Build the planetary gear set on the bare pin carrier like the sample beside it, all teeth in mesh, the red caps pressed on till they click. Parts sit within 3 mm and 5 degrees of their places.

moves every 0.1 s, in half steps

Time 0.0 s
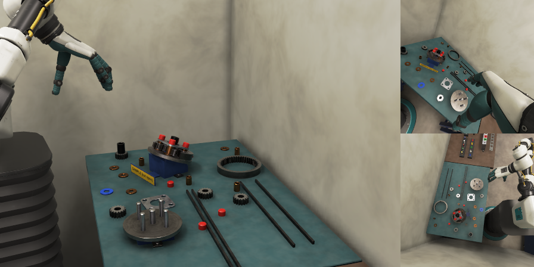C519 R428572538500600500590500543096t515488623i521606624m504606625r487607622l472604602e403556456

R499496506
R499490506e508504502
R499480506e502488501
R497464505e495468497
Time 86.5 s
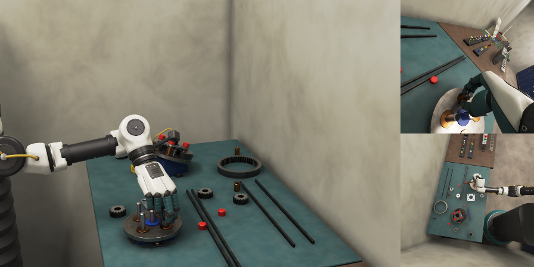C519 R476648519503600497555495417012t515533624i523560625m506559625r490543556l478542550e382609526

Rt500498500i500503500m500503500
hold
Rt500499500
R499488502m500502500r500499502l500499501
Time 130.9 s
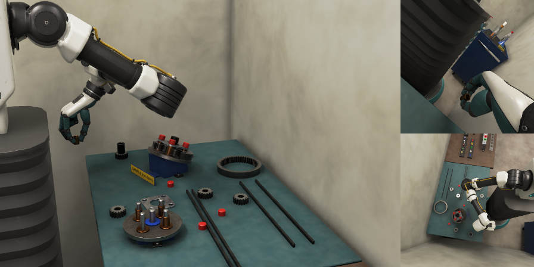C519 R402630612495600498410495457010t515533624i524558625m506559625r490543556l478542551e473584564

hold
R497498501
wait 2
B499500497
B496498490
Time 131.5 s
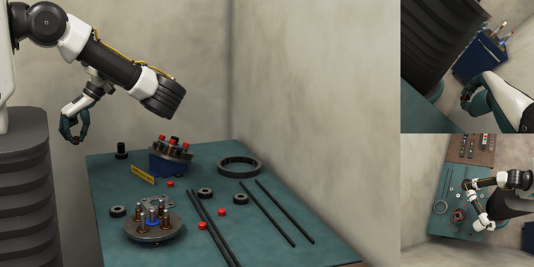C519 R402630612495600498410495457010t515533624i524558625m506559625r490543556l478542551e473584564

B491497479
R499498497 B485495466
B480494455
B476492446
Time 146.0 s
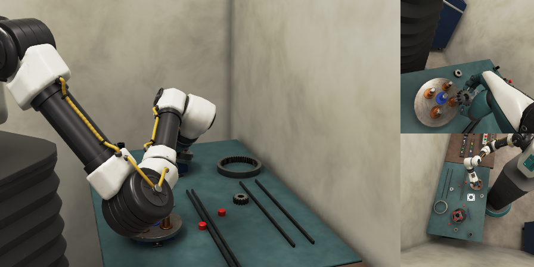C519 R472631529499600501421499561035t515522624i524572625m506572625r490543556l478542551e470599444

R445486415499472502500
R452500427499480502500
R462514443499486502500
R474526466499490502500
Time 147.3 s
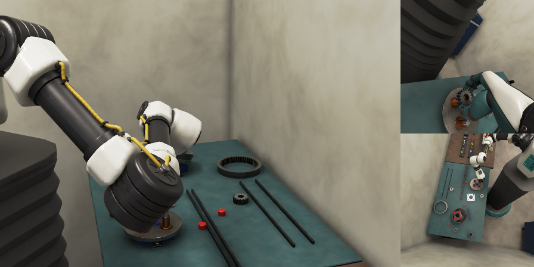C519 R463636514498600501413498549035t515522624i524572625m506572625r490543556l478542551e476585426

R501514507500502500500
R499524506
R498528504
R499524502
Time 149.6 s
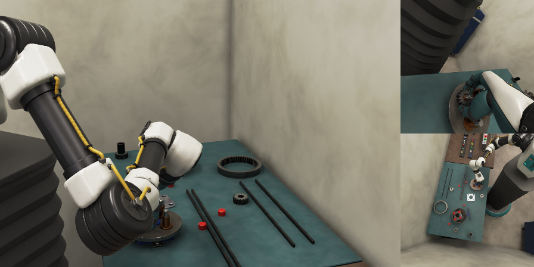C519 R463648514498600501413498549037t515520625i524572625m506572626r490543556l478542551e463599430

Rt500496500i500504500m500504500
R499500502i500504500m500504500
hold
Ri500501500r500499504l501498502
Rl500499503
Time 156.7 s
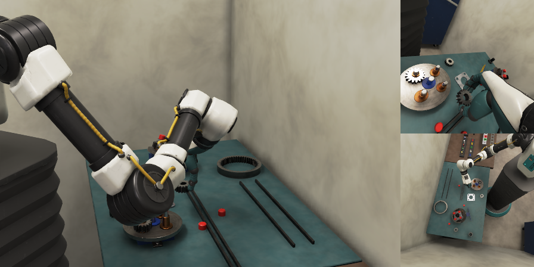C519 R485635540499600502423498564035t515522624i524572625m506572625r490542556l478541551e470603457

R438486463499472502500
R443492465499478502500
R455504473500484500500
R468512483498488499500
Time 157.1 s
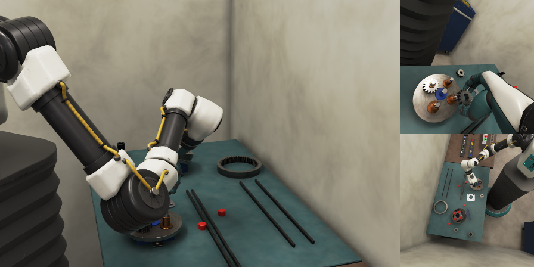C519 R474634533499600502414498551035t515522624i524572625m506572625r490542556l478541551e468603451

R484510492
hold
R497498501
R497498501
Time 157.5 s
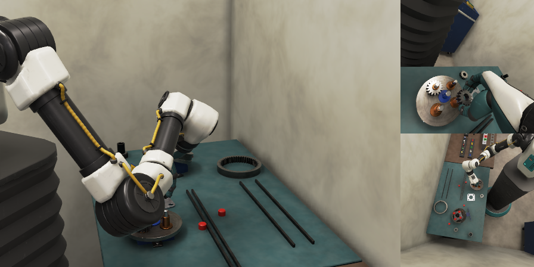C519 R472636532499600501413499549035t515522624i524572625m506572625r490542556l478541551e466604451

hold
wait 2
R498498504
hold
hold
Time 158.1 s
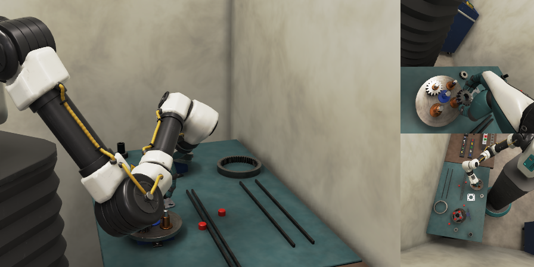C519 R472636532499600501413498549035t515522624i524572625m506572625r490542556l478541551e465605452

hold
R500502500502500501500
R500510500
R500520500
R497526501
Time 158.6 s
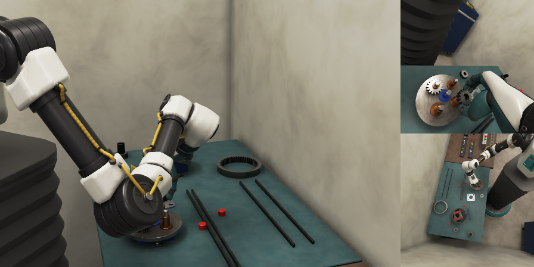C519 R473638532498600502413498549035t515522624i524572625m506572625r490542556l478541551e465605452

R497522501
R497514501
R499508502
R499508502
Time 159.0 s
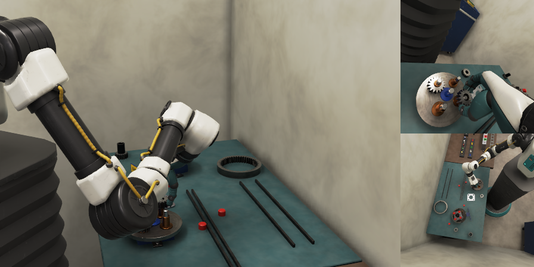C519 R473642532498600502413498549035t515522624i524572625m506572625r490542556l478541551e463607452

hold
Rt500515497
hold
hold
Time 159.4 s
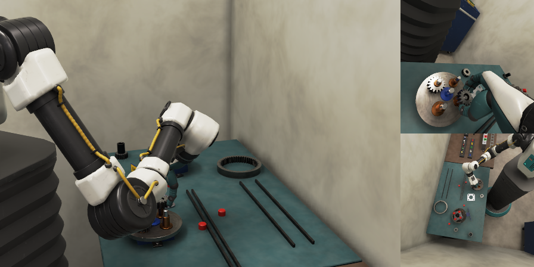C519 R473643532498600502413498549035t515522624i524573625m506572625r490542556l478541551e462607453

hold
R501502503
hold
R498502504
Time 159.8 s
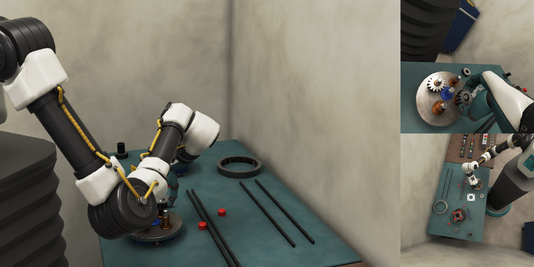C519 R473643532498600501413498549035t515522624i524572625m506572625r490542556l478541551e462607453

R495498502
hold
R494496499
R496496498
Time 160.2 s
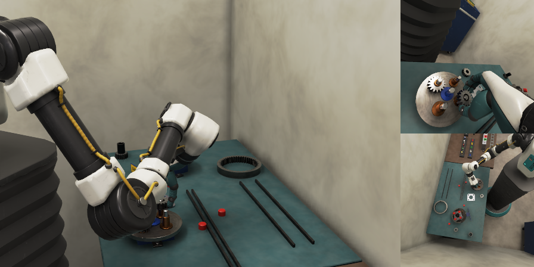C519 R472643532498600501413498549036t514521624i524572625m506572625r490542556l478541551e462607453

hold
R499496497
R500496500
R502496501
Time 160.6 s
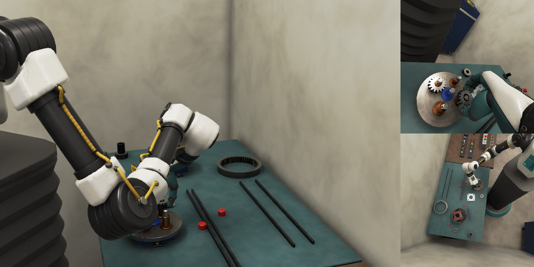C519 R473643532498600502413498549035t514522624i524572625m506572625r490542556l478541551e462607452

R501498503
R499498502
R497498503
hold
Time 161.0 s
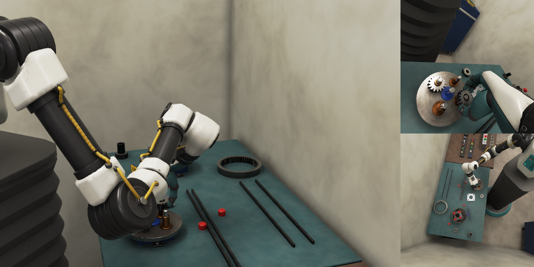C519 R473643532498600501413498549035t514522624i524572625m506572625r490542556l478541551e462607452

R497498501
hold
hold
Rt502516496i498492498
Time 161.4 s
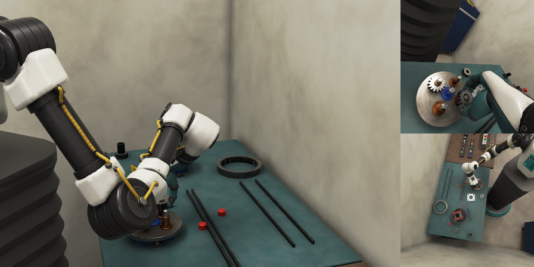C519 R473643532498600502413498549035t514522624i524572625m506572625r490542556l478541551e462607452

R497504501
R497516501
R497524501
R497524501
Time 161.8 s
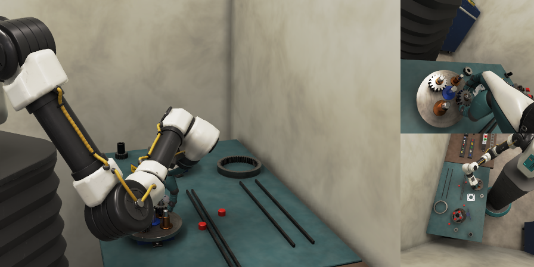C519 R473647532498600502413498549035t515522624i523572625m506572625r490542556l478541551e461608453

R499516502
hold
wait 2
R497498501t501508498i499496499m500496499
Rt499500500i500499500m500499500
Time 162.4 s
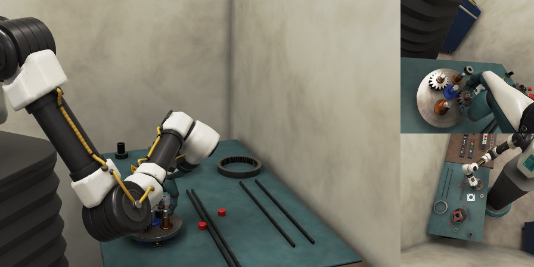C519 R473648532498600502413498549036t515521624i523573625m506572625r490542556l478541551e459609453

Rt500498500i500502500m500502500
Rt500497500i500504500m500504500
hold
hold
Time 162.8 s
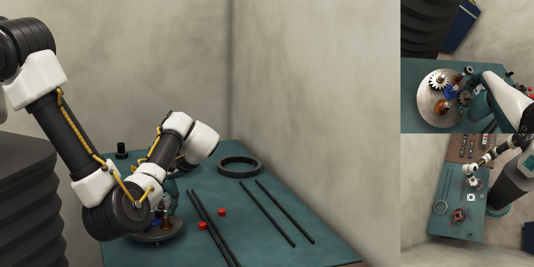C519 R473649532498600502413498549043t515518624i523576625m506575625r490542556l478541551e459609453

R498490499i500499500m500502500r500500503l500500502
R498474499i500500501r500499504l500499503
R499458502t500499500r500497504l501498506
R499446502i500501500r500499505
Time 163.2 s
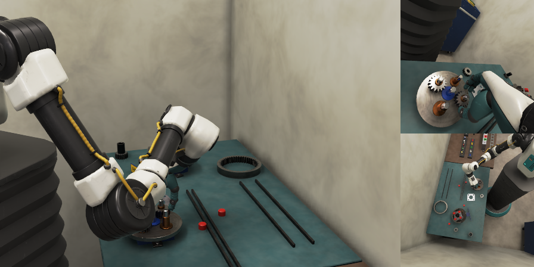C519 R473644532498600502413498549045t515517624i523577626m506577625r490540560l478540556e461607453

R499446502l500500503
R497450501r500500504l500500502
R497462501r500500502l500500502
R497478501r500500502
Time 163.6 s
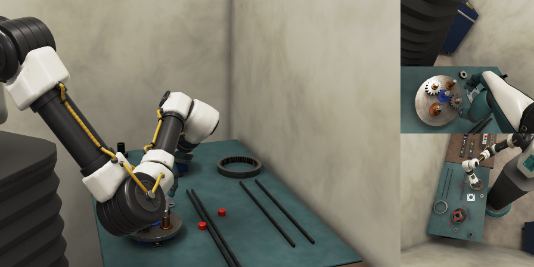C519 R473635532498600502413498549045t515517624i523577625m506577625r490540565l478539559e466604451

hold
Rr500500501
hold
B501501500
B506504503
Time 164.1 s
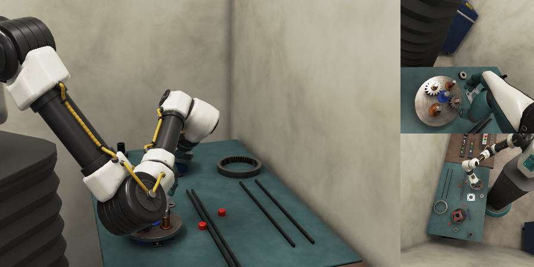C519 R473635532498600502413498549045t515517624i523577625m506577625r490541566l478539559e467604452

R497498501 B514512507
B524520512
B534528516
B541533519
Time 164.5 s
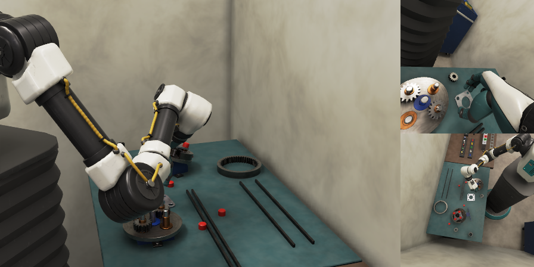C519 R467635549498600502411497545045t515517624i523577625m506577625r490541566l478539559e464604467

B545537521
B545538522
B543537521
B539533519
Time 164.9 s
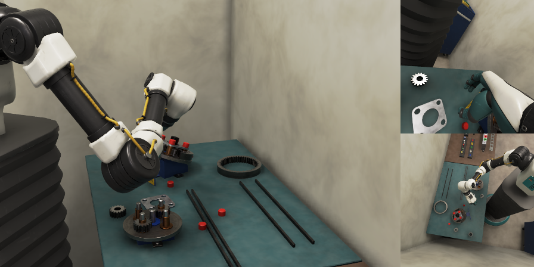C519 R457635580498600501408498540045t515517624i523577625m506577625r490541566l478539559e460604495

B532526516
B523519512
B513511507
B506505503
